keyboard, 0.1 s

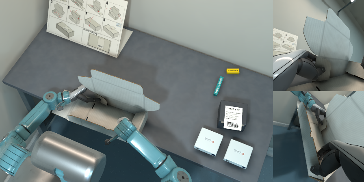R -64 1600 757, 17 98 -12, -20 16 97, 30, tips 16 24 125, 21 67 125, 4 71 125. L -198 1613 952, 89 37 -27, -44 52 -73, 0, tips 26 -44 121, 25 -61 126, 4 -53 123. Base. Camera 2454, -1 85 52, 100 1 0

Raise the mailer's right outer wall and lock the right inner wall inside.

R> d1 s1 i1 z15 thumb 0 -4 0 index 0 4 0 middle 0 2 0
